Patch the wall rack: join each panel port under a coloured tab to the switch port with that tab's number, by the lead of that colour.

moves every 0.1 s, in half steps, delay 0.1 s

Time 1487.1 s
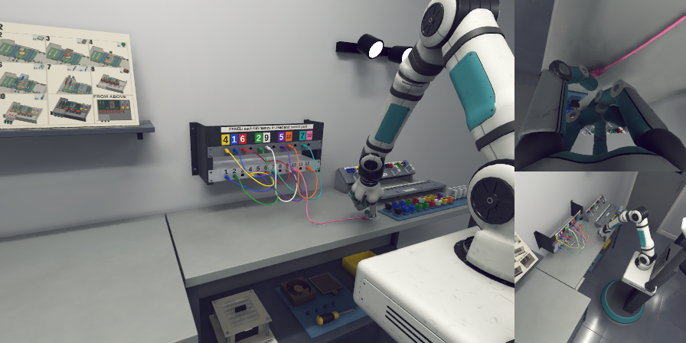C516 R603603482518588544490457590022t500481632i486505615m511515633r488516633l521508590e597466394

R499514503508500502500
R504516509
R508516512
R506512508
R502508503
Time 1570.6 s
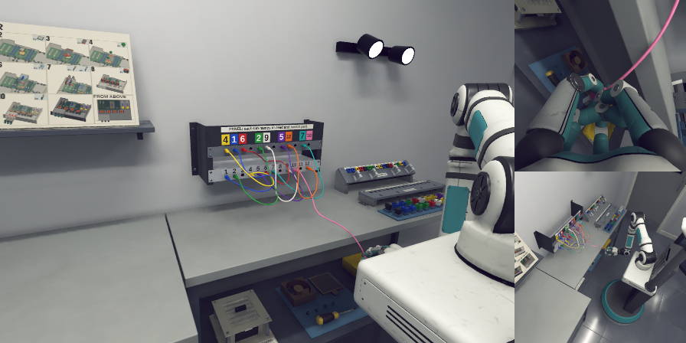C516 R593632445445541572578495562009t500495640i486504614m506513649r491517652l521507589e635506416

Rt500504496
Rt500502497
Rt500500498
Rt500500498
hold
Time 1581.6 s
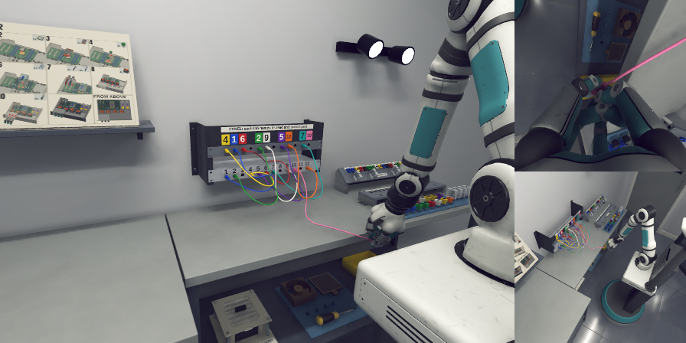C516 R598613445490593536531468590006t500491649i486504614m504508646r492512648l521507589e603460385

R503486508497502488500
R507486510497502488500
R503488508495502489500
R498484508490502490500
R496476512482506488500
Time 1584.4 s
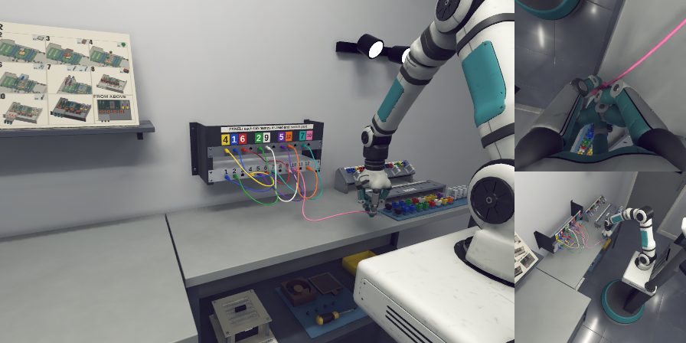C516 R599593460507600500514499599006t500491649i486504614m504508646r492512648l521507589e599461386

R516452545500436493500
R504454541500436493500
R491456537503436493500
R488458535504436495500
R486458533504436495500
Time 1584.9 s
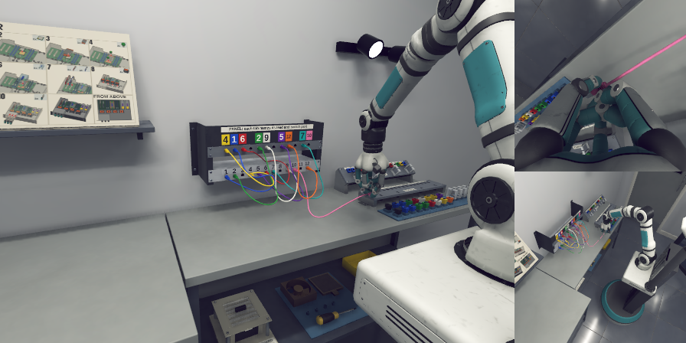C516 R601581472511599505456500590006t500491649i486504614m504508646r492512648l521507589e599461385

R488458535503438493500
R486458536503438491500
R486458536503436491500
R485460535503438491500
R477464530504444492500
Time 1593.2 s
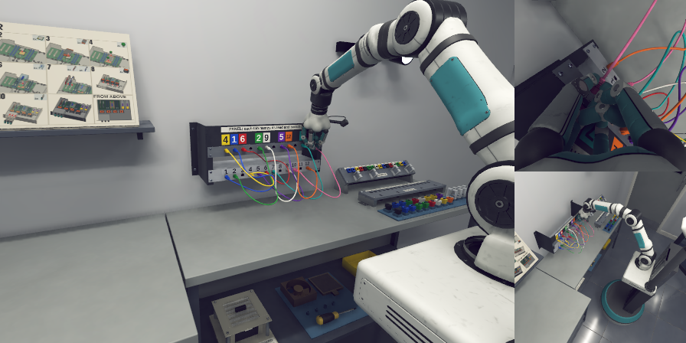C516 R558550515501593537407514467004t500487651i486504614m506502644r497510646l521507589e585470396

R511502488494490506500
R513498491491480511500
R514494495489478512500t500498500m494491493r504492495
R509496496490482510500t500494501r504493496
R505496497490484510500t500491501r503493496
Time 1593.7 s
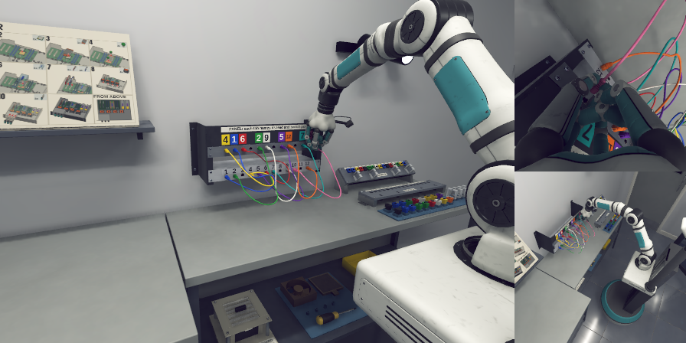C516 R560551513491594532410507456004t500487651i486504614m505503644r495510647l521507589e588469396

R505494497490486510500
R505496497493490507500t500502499
R503498498t500508497
Rt500507497
Rm497498498
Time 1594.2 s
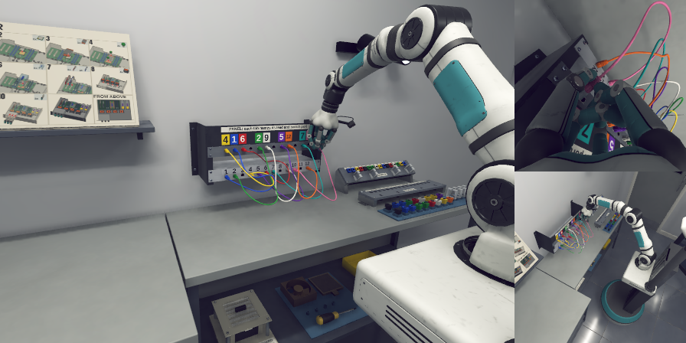C516 R560550513482596524415498447006t500480652i486504614m502495639r495506645l521507589e590471399

Rm496496496
Rm496495495
Rm495495495
Rm495494494
hold
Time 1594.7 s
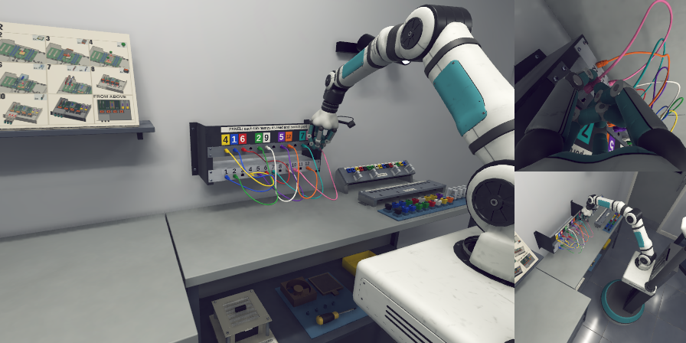C516 R560550513482596524415498447006t500480651i486504614m501495638r495506645l521507589e590472399

Rm495493493
Rt500506498
hold
hold
hold
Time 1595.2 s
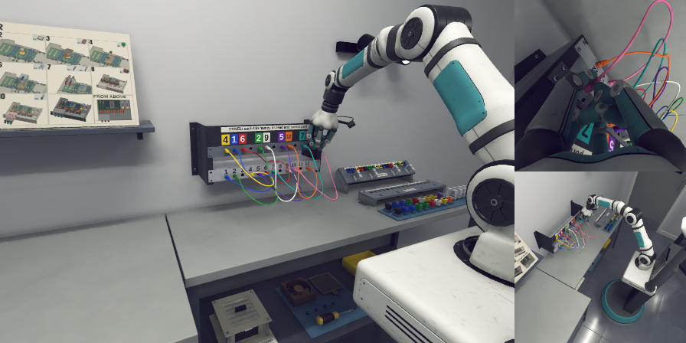C516 R560550513482596524415498447006t500479652i486504614m501494638r495506645l521507589e590471399

hold
R501496497
hold
hold
hold
Rt500523490
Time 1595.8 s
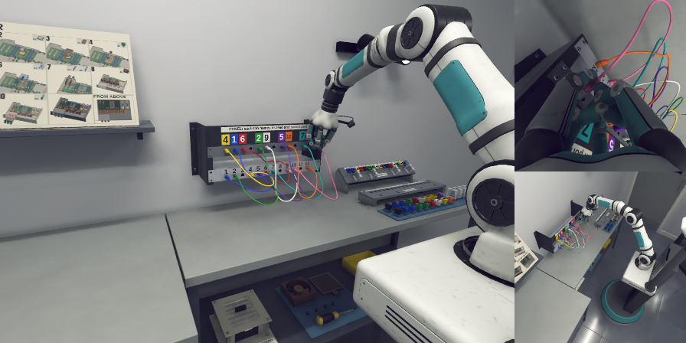C516 R560550512482596524415498447006t500479652i486504614m501494638r495506645l521507589e590471399

Rm495493493
Rm494492492
Rt500518491m495489490
Rt500517491
hold
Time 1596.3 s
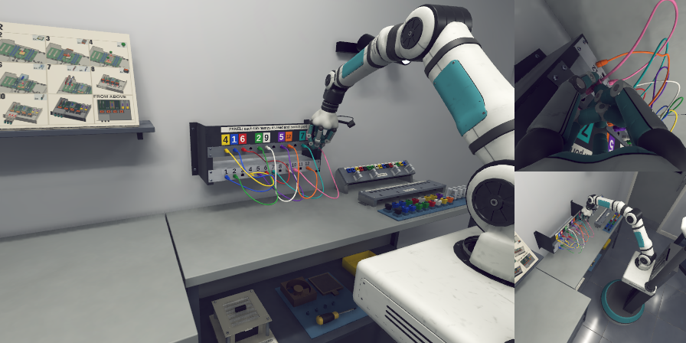C516 R560550512482596524415498447003t500484651i486504614m500497639r494508646l521507589e590471399

hold
hold
hold
hold
hold
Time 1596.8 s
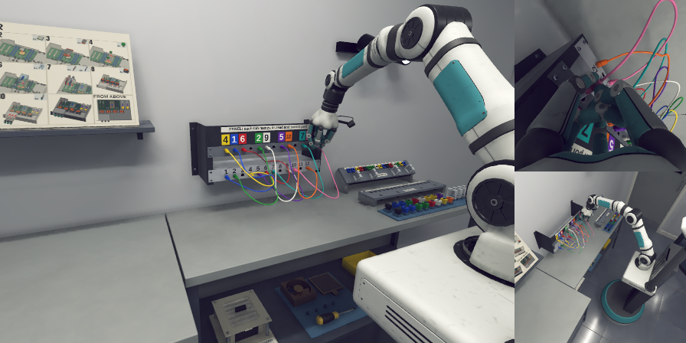C516 R560550512482596524415498447003t500484651i486504614m500497639r494508646l521507589e590471399

hold
hold
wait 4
R519500482500504500500
R535504466499510498500
R542504459501512497500
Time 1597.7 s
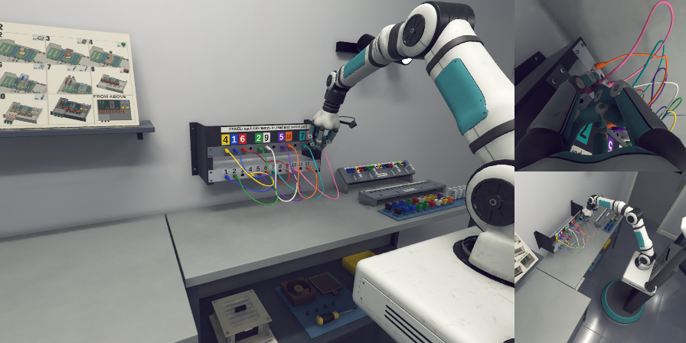C516 R563551511483596524414498449003t500484651i486504614m500497639r494508646l521507589e591470398

R541506460501512497500
R541508460499512498500
R542508462499512498500
R542510462498518497500
R543514464496526498500
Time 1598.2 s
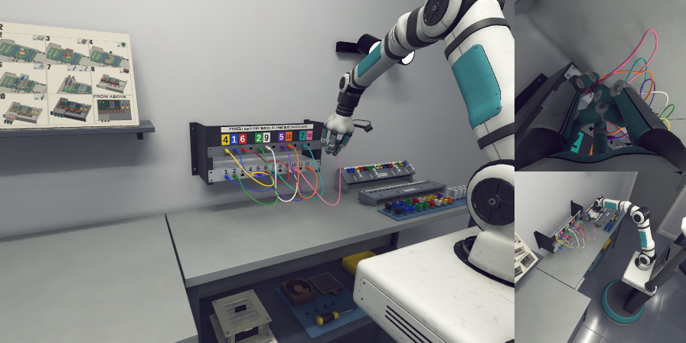C516 R574553500488596526409499459003t500484651i486504614m500497639r494508646l521507589e595463389

R544522465494536499500
R547528466493546500500
R548532467493552500500
R548532467494552499500
R547530466494552499500
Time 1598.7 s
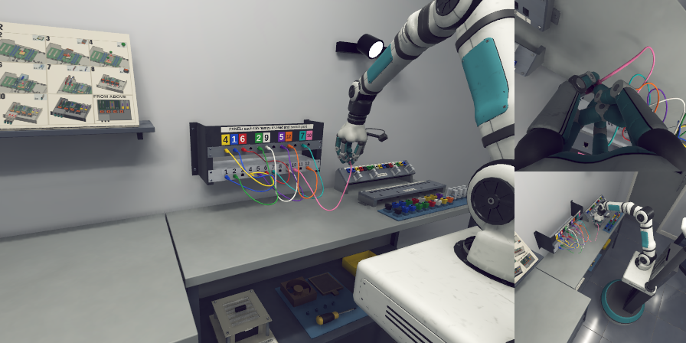C516 R586560492498597523400499497003t500484651i486504614m500497639r494508646l521507589e597460384

R545530467496554498500
R540532466496556501500
R531534464495556503500
R525536462493558504500
R516538460493560504500
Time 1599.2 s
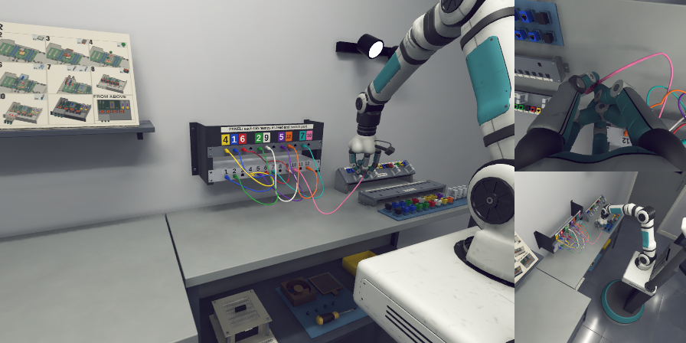C516 R596569483507598517411498546003t500484651i486504614m500497638r494508646l521507589e598459382

R514538459494562506500
R512538458494562506500
R514536459496562505500
R514536459495562503500
R509536460495560503500
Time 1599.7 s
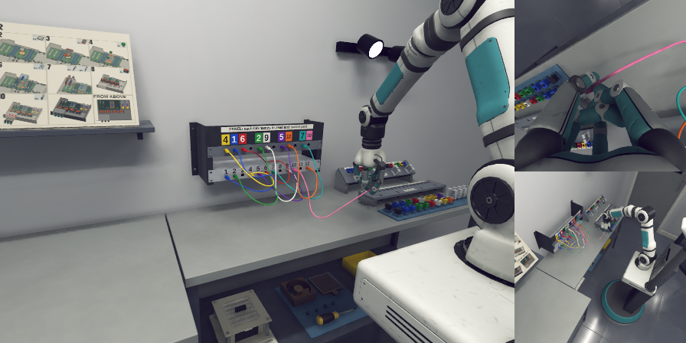C516 R600580472510599508451498587003t500484651i486504614m500497638r494508646l521507589e599460383

R506536462497556502500
R499532467499550503500
R494530470501546504500
R490530471501542504500
R490530471501542504500
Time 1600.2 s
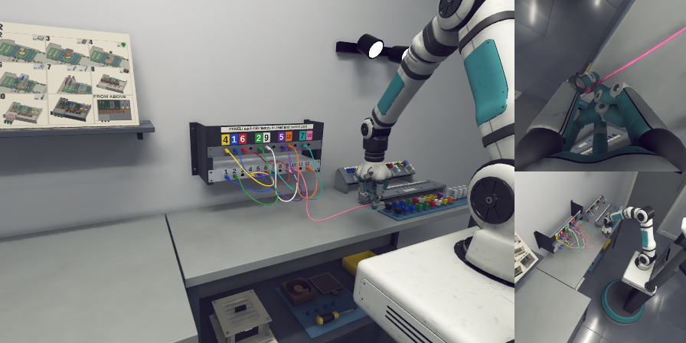C516 R600588464509600501493499600003t500484651i486504614m500497638r494508646l521507589e599460385

R489530469501542504500
R491530470499544503500
R491530470499544503500
R491528472499540503500
R496516483499524503500
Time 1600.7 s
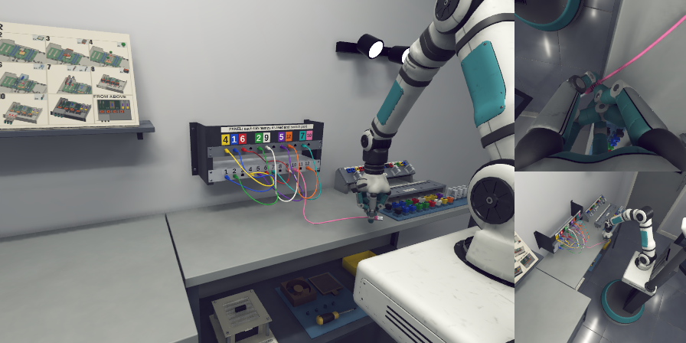C516 R597598455506600498536500593003t500484651i486504614m500497638r494508646l521507589e598461386

R500506493
hold
hold
hold
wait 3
R502504492508496497500
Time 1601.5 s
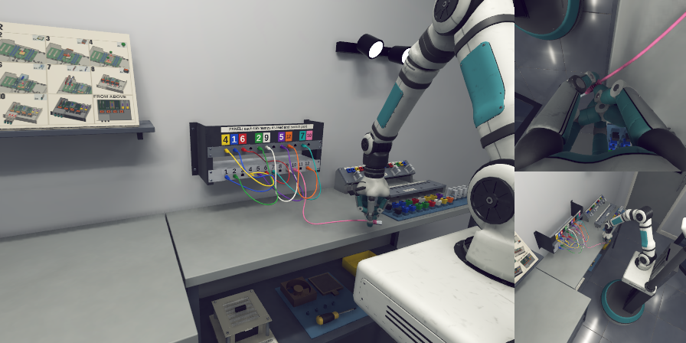C516 R597600454505600498542500591003t500484651i486504614m500497638r494508646l521507589e598462387

R503510486514492493500
R502512484518490490500
R502514484518488490500
R504520481523486494500
R505524475526486499500
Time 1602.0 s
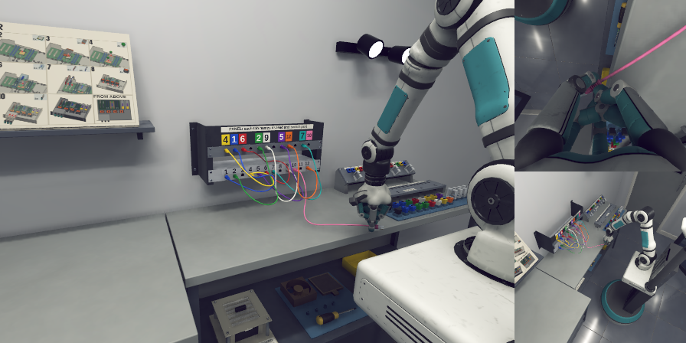C516 R597603451511599512534485593003t500484651i486504614m500497638r494508646l521507589e597460384

R505528472526486506500
R502528474522490514500
R502522482516494516500
R503510491510498510500
hold
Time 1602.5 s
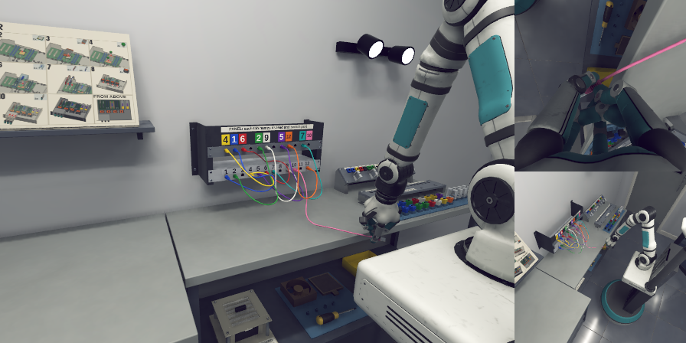C516 R598610446501595531528470591003t500484651i486504614m500497638r494508646l521507589e599459382

hold
hold
R502506496505500504500
R502512492508500509500
R500514490508502512500
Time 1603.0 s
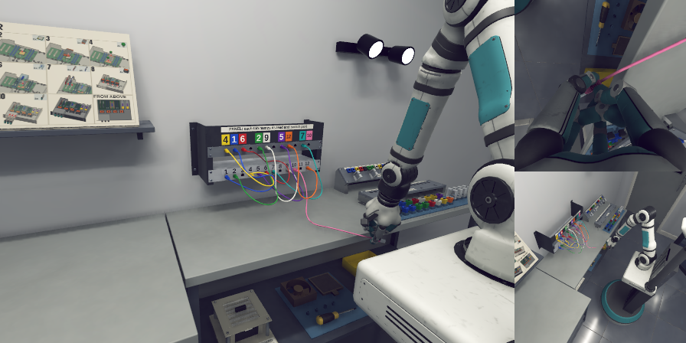C516 R597610446499594533528468591003t500484651i486504614m500497638r494508646l521507589e600459382

R500518490510502515500
R502520489512502518500
R502522489511502524500
R500522490511502527500
R499524491509506528500
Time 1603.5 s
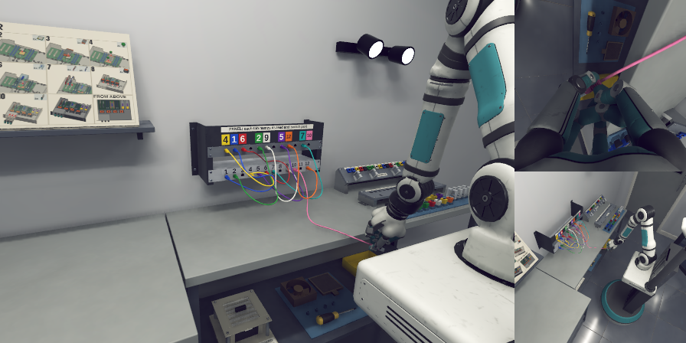C516 R597615444485590542535465587003t500484651i486504614m500497638r494508646l521507589e605462387

R500522493507506532500
R499522496506506534500
R498522497506508534500
R496524498505510535500
R497522499506508537500
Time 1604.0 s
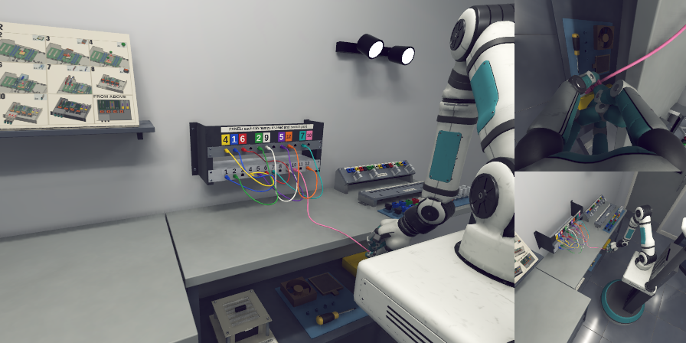C516 R596621443464579549549472582003t500484651i486504614m500497638r494508646l521507589e615471398

R497518499505506533500
R497514499502506525500
R496512501502504521500
R497512502503504519500
R498512501505504521500
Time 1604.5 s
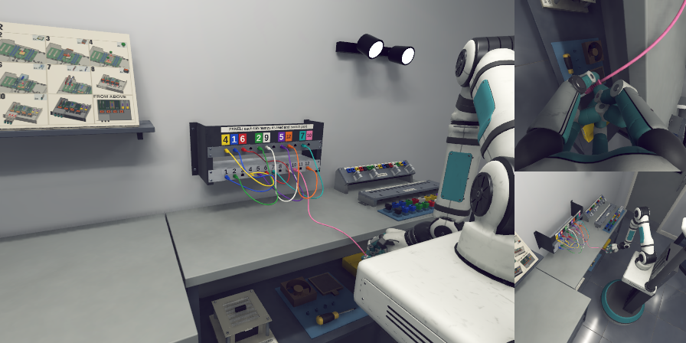C516 R594626443446564554561486578003t500484651i486504614m500497638r494508646l521507589e626483406

R498512501506504520500
R496512501505504518500
R494512502503504519500
R495516503505506525500
R493520504509506530500
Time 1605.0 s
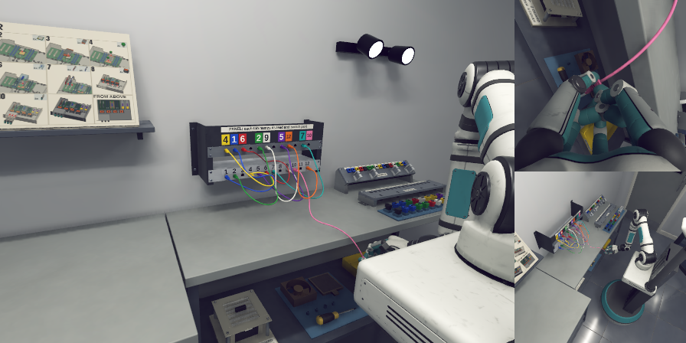C516 R593630444437551559566495575003t500484651i486504614m500497638r494508646l521507589e633494411

R494514502507504522500
R497504499504502509500
hold
R501498497
hold
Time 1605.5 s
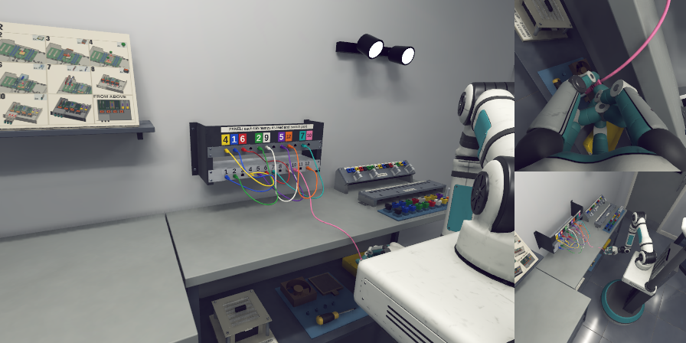C516 R592632445433540562568501573003t500484651i486504614m500497638r494508646l521507589e638505414

hold
hold
hold
R497498499
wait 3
Rt500491500m506508505r496505501
Rt500489501m503506501
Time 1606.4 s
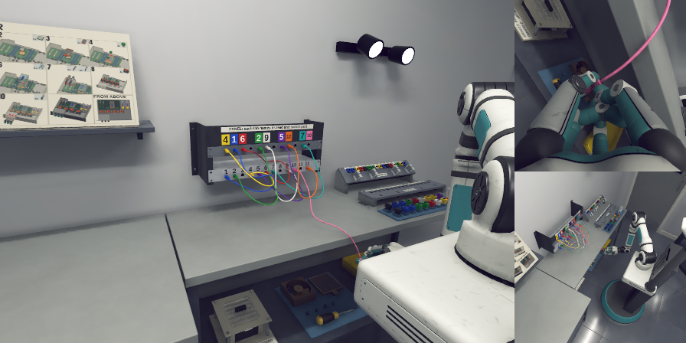C516 R592632445433541562568500573003t500484651i486504614m500497638r494508646l521507589e638505415

Rt500488501r496505500
Rt500488501m503506501r496505500
Rt500488500m505507503r496506500
Rt500493499m505508504r496506500
Rt500500498m506509504r497505500
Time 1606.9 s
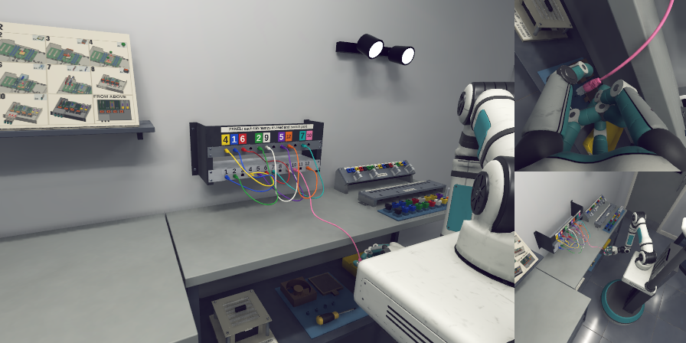C516 R592632445433541562568500573022t500467652i486504614m504505640r489515646l521507589e638505415

Rt500505498m506509504r498503501
Rt500506497m506509503
Rt500506497m505508503
Rt500505497
Rt500505497
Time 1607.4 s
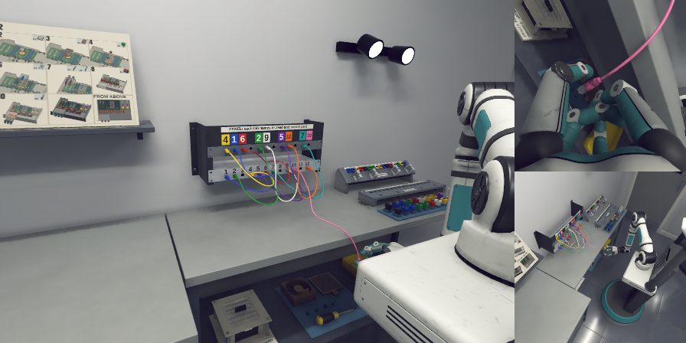C516 R592632445433541562568500573033t500471648i486504614m513517646r486520647l521507589e638505415

R499500498t500502498
R495502496499500503500t500500499
R491504494498498504500t500498501
R490506492496498505500
R490506492496498505500
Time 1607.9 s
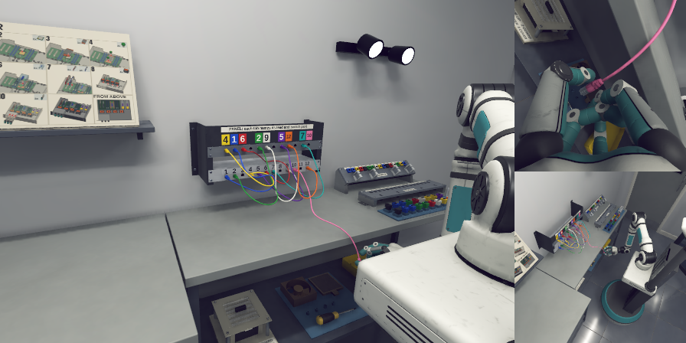C516 R591632445432540561568502574033t500474646i486504614m514520647r486520647l521507589e638506415

R494504494
R498500497
hold
hold
Rt500508502m496495500r504495500
hold
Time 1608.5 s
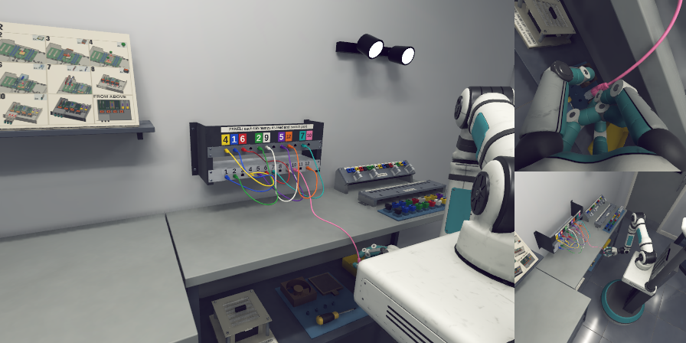C516 R589633444431540560567505574034t500473647i486504614m514520647r486519647l521507589e637508416

Rt500508501m496495500r504495500
Rt500512499m496494500r504495500
Rt500513497m496494500r504494500
hold
Rt500508496m496494498r504494499
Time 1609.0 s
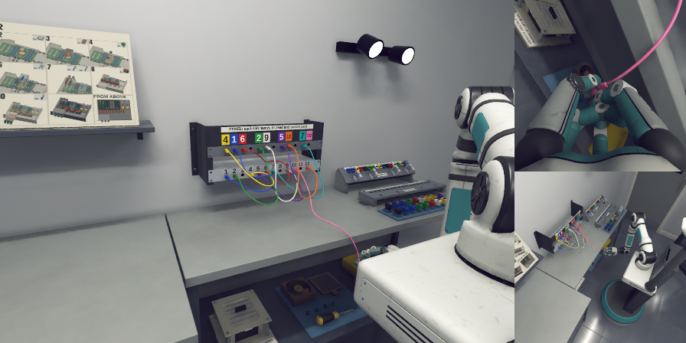C516 R589633444431540560567505574011t500489648i486504614m508512648r491513648l521507589e637508416

Rt500513492m496494498
Rt500515491m495493498r503492498
Rt500516490r503491497
Rt500515490m495491496
hold
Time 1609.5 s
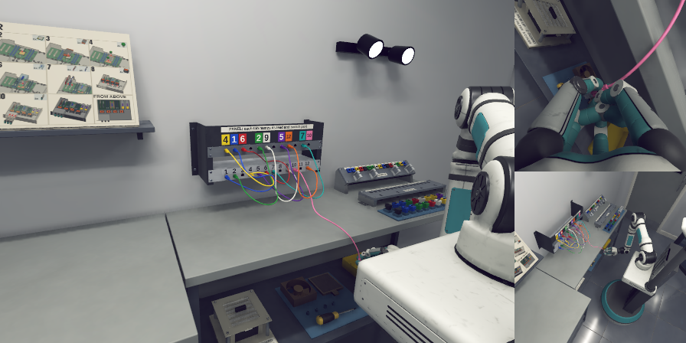C516 R589633444431540560567505574008t500494645i486504614m506512649r491515651l521507589e637508416

hold
hold
Rt500509493m497492495r503494496
Rt500511492m495489493r507488493
hold
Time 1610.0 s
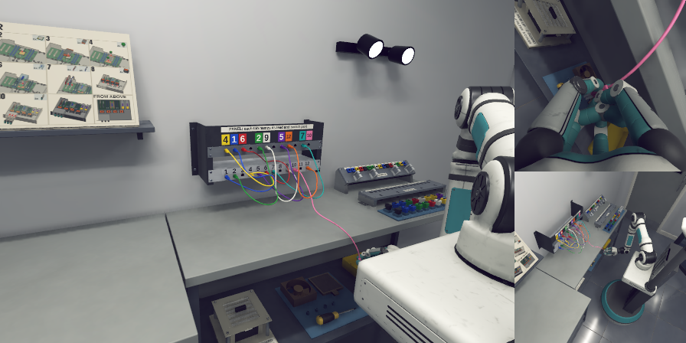C516 R589633444431540560567505574008t500495645i486504614m506512649r491515651l521507589e637508416

Rr506488494
Rt500512492m495491495r505489495
hold
hold
hold
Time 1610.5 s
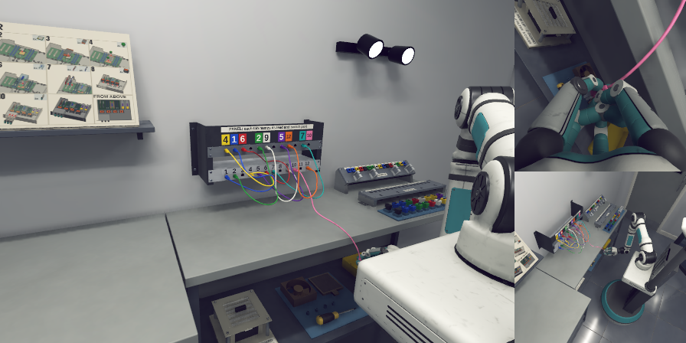C516 R589633444431540560567505574007t500494645i486504614m506511648r492515650l521507589e637508416

hold
Rt500489503m504505501r496505501
Rt500488503m505505500r495504500
Rt500488502m505504500r494504500
Rt500488502m505505500r495504500
Rt500488502m504505500r496505500
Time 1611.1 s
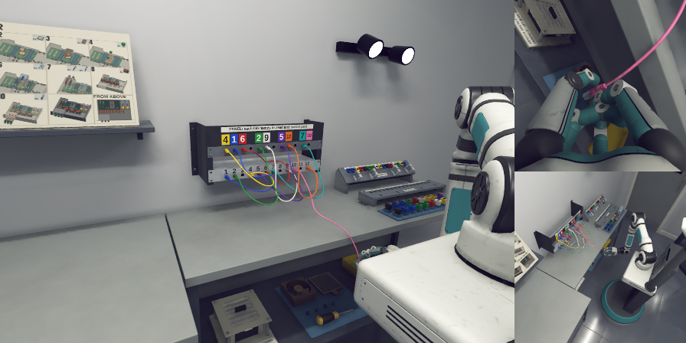C516 R589633444431540560567505574021t500483647i486504614m510514648r488518650l521507589e637508416

Rt500495500m504505500r497504499
Rt500500499m503504499r499502499
Rt500503498m501502499r500500498
Rt500504497r501498498
Rt500501499r501498498
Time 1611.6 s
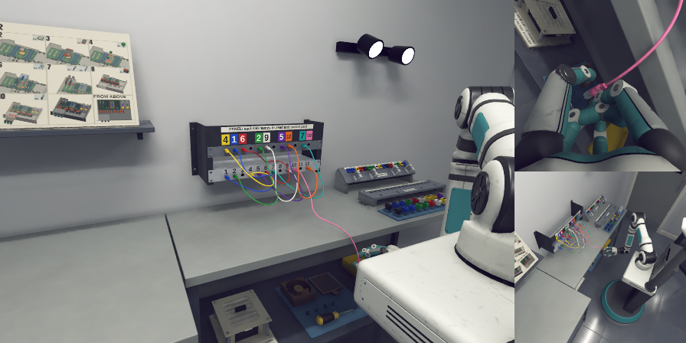C516 R589633444431540560567505574034t500476648i486504614m514520647r484521649l521507589e637508416

hold
hold
hold
hold
R502500496502500503500
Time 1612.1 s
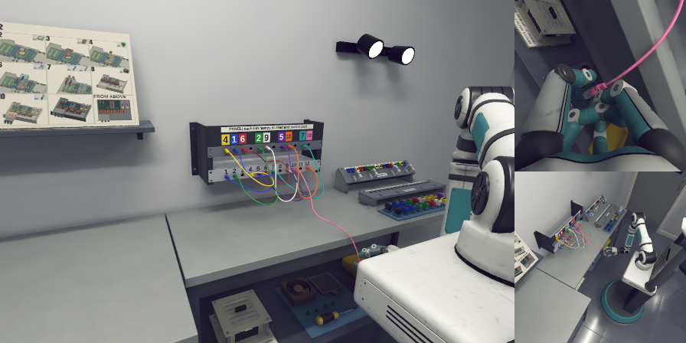C516 R589633444431540560567505574031t500477647i486504614m514520647r485519647l521507589e637508416

R506500494505500504500
R504500495505500504500
hold
hold
hold
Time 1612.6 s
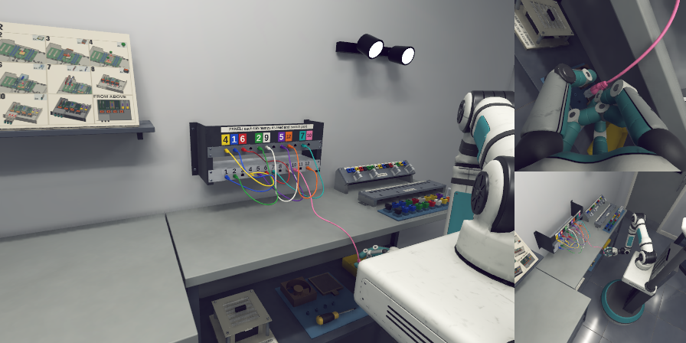C516 R590634443430536561567505574031t500477647i486504614m514520647r485519647l521507589e639510416

Rt500507500m496494500r504495500
hold
Rm496494500
hold
hold
hold
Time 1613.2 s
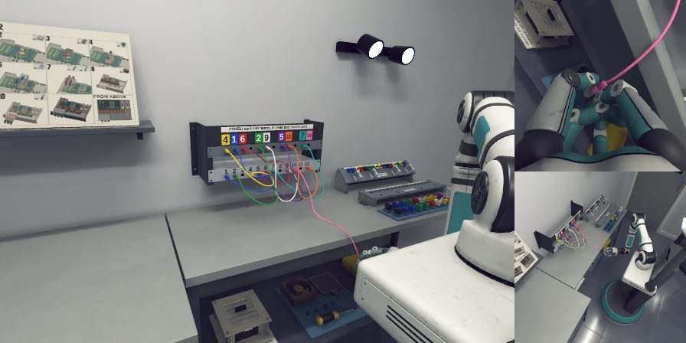C516 R590634443430536561567505574018t500484647i486504614m510514647r489515647l521507589e639510416

hold
Rt500502499
Rt500502498
Rt500502498
hold
Rt500501499
Rt500509500m496495500r504495500
Rt500508500
Rm496494499r504495499
